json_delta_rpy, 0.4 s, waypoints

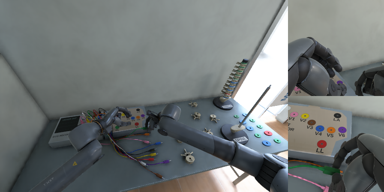R 564 -3 103, -24 44 -87, 97 2 -26, 0, tips 17 35 107, 25 58 109, 6 44 64, -13 42 58. L 530 91 225, 32 -67 -67, -93 -10 -34, 23, tips 17 -27 124, 25 -66 125, 6 -66 125, -13 -40 67. Base. Camera 137 3 668, 79 2 -61, 3 -100 0

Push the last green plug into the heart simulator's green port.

{"right": {"position": {"x": -8.1, "y": 27.4, "z": 36.0}, "rotation": {"roll": 11.7, "pitch": 5.7, "yaw": 2.2}, "thumb": {"thumb_x": 1.0, "thumb_y": 4.0, "thumb_z": -1.4}, "index": {"index_x": 0.0, "index_y": -4.8, "index_z": -2.8}, "middle": {"middle_x": 0.0, "middle_y": 0.0, "middle_z": 0.7}, "ring": {"ring_x": 0.2, "ring_y": 0.0, "ring_z": 0.5}}, "left": {"position": {"x": 3.2, "y": -9.5, "z": -8.2}, "thumb": {"thumb_x": -0.1, "thumb_y": -0.1, "thumb_z": -0.6}, "index": {"index_x": -0.2, "index_y": -0.2, "index_z": 0.0}, "middle": {"middle_x": 0.0, "middle_y": -0.3, "middle_z": -0.7}, "ring": {"ring_x": 0.0, "ring_y": 0.0, "ring_z": 0.3}}}
